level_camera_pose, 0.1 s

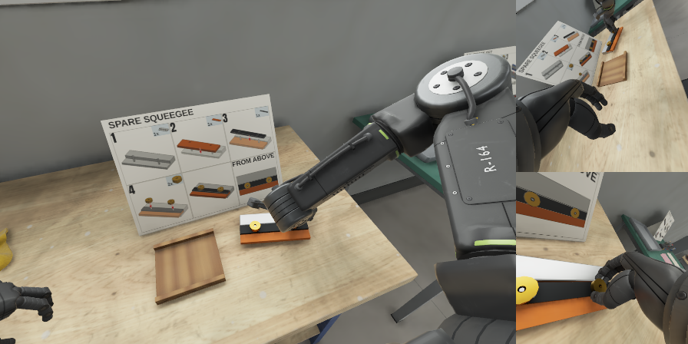R 93 507 352, -1 100 0, 53 0 85, 19, tips 12 23 104, 20 55 105, 5 56 105, -9 36 47, -18 35 43. L -352 415 97, 0 100 0, -57 0 -82, 34, tips 12 -16 104, 20 -62 105, 5 -62 105, -8 -34 56, -18 -33 50. Base. Head -20 43. Camera 1425, 0 68 73, 100 0 0
R523627338499600500553500585019t500500500i500500500m500500500r500500500l500500500 L412604274500600500443500418034t500500500i500500500m500500500r500500500l500500500 B500500500 E500500

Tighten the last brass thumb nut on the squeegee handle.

R524627338500600500556500583005t502518494i499492498m500490496r500499500 Li500501500l499500499
